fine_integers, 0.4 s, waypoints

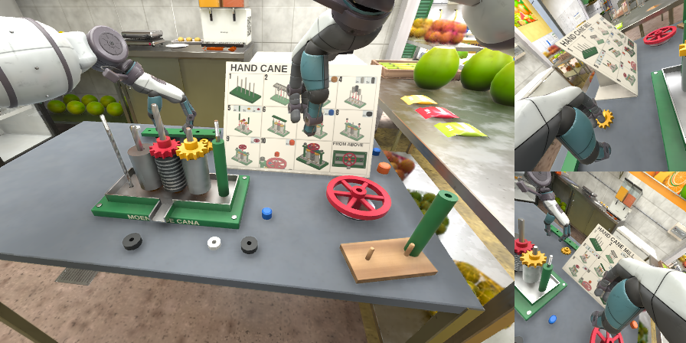R 671 -26 235, 1 0 -100, 97 23 1, 31, tips 22 32 153, 34 84 155, 9 84 154. L 879 345 92, 0 0 -100, -58 81 0, 43, tips 22 -26 154, 33 -89 155, 9 -90 154. Base. Head 8 36. Camera 279 11 396, 80 11 -59, 13 -99 0
67103,-2577,23476,19427,24597,27,3110,2151,3239,15315,3381,8410,15484,908,8369,15442,87939,34469,9218,9587,-29909,-34,4283,2162,-2640,15367,3339,-8945,15452,889,-8980,15440,0,0,0,1309,6285

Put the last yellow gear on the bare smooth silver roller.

66917,-6171,21516,19049,24949,25,3190,2166,3191,15344,3378,8417,15482,926,8432,15449,92354,28832,6473,7417,-30562,-42,4181,2173,-2717,15303,3326,-8990,15500,888,-8909,15390,2,-50,3,1335,6279
